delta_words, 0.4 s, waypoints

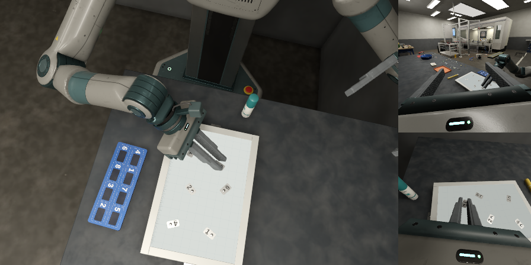R 119 778 241, 66 69 -30, -41 0 -91, 14. L 381 533 256, -81 7 -58, -58 -13 80, 128. Camera 826, 9 92 38, 100 -9 0

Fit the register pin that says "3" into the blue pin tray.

R up 3 near 1 tipaway 0 close 14 L right 0 tipaway 0
